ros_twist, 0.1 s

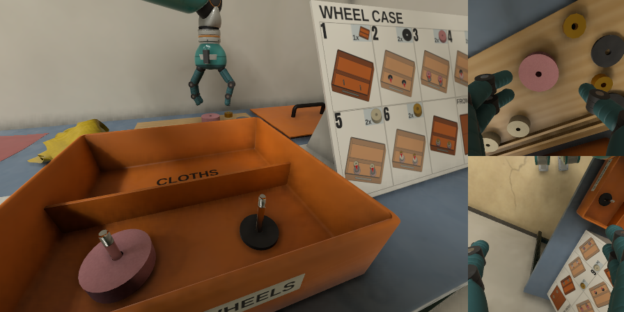R 298 -85 341, -1 0 -100, 0 100 0, 126, tips 0 -75 146, 12 74 147, -12 74 147. L 520 499 79, 0 1 -100, 56 -83 -1, 74, tips 0 46 146, 12 -45 146, -12 -44 147. Base. Head 45 30. Camera 176 62 197, 61 61 -50, 71 -71 0

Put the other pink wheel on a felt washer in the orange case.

right_twist: {linear: {x: 0.000, y: 0.000, z: 0.000}, angular: {x: 0.00, y: 0.00, z: 0.00}}
right_gripper: {position: 0.126}
right_thumb: {thumb_x: 0.000, thumb_y: 0.000, thumb_z: 0.000}
right_index: {index_x: 0.000, index_y: 0.000, index_z: 0.000}
right_middle: {middle_x: 0.000, middle_y: 0.000, middle_z: 0.000}
left_twist: {linear: {x: 0.000, y: 0.000, z: 0.000}, angular: {x: 0.00, y: 0.00, z: 0.00}}
left_gripper: {position: 0.074}
left_thumb: {thumb_x: 0.000, thumb_y: 0.000, thumb_z: 0.000}
left_index: {index_x: 0.000, index_y: 0.000, index_z: 0.000}
left_middle: {middle_x: 0.000, middle_y: 0.000, middle_z: 0.000}
cmd_vel: {linear: {x: -0.012, y: 0.006}, angular: {z: 0.00}}
head: {pan: 0.00, tilt: 0.00}
